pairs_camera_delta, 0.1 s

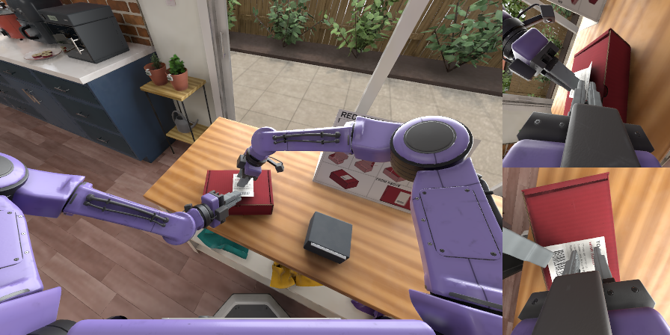R -36 45 681, -38 58 72, -2 -78 62, 29. L -52 98 630, 64 -28 71, 1 93 37, 8. Base. Head 0 50. Camera 646, 0 -64 -77

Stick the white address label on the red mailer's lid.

R: position x=+0 y=+3 z=+4 rotation rx=-0.2 ry=+0.1 rz=-0.1 grip=+1 | L: position x=-42 y=+0 z=-19 rotation rx=+0.0 ry=-1.2 rz=-1.3 grip=+1 | base forward=+0 left=+0 turn_left=+0.0 | head pan=+0.2 tilt=-0.1
